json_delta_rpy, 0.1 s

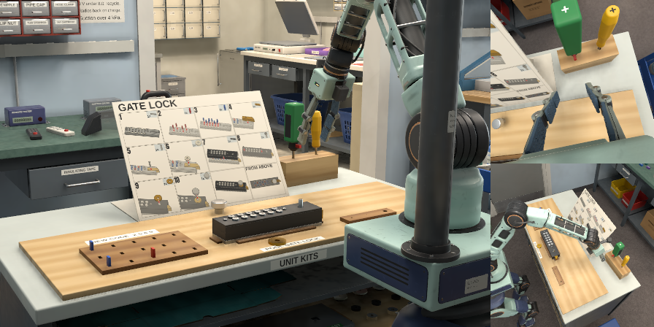R 651 -168 1041, 39 4 -92, 7 -100 -1, 64. Base. Camera -841 912 1395, 84 -49 -23, -50 -86 0

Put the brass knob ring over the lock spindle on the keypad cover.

{"arm": {"position": {"x": -16.8, "y": 16.9, "z": -2.1}, "rotation": {"roll": -0.2, "pitch": 1.0, "yaw": -0.1}, "grip": 0.41}}
